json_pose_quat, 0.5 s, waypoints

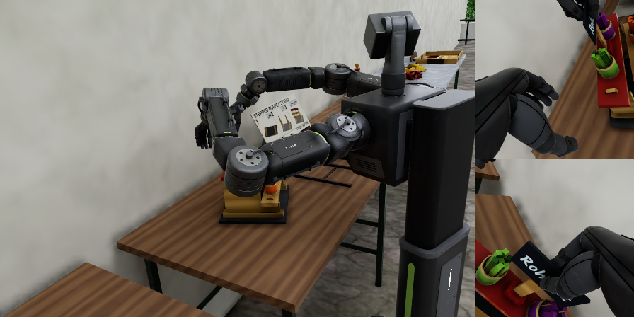R 540 244 296, 1 2 -100, 63 78 2, 1, tips 13 29 105, 18 43 106, 4 42 105, -10 40 103, -23 40 92. L 423 400 309, 0 0 -100, -99 17 0, 54, tips 13 -6 105, 18 -73 106, 4 -72 105, -10 -73 102, -23 -75 92. Base. Camera -613 998 728, 78 -52 -36, -58 -81 -9
{"right": {"position": [0.540, 0.244, 0.296], "rotation": [0.001, 0.334, 0.942, 0.011], "gripper": 0.001, "thumb": [0.013, 0.029, 0.105], "index": [0.018, 0.043, 0.106], "middle": [0.004, 0.042, 0.105], "ring": [-0.010, 0.040, 0.103], "little": [-0.023, 0.040, 0.092]}, "left": {"position": [0.423, 0.400, 0.309], "rotation": [0.000, 0.645, -0.764, 0.000], "gripper": 0.054, "thumb": [0.013, -0.006, 0.105], "index": [0.018, -0.073, 0.106], "middle": [0.004, -0.072, 0.105], "ring": [-0.010, -0.073, 0.102], "little": [-0.023, -0.075, 0.092]}, "base": [0.000, 0.000, 0.000]}

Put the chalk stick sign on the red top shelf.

{"right": {"position": [0.540, 0.245, 0.296], "gripper": 0.021, "thumb": [0.013, 0.019, 0.104], "index": [0.018, 0.056, 0.106], "middle": [0.004, 0.055, 0.104], "ring": [-0.010, 0.054, 0.103], "little": [-0.024, 0.055, 0.091]}, "left": {"position": [0.423, 0.401, 0.309], "thumb": [0.012, -0.006, 0.105], "middle": [0.004, -0.073, 0.105]}}
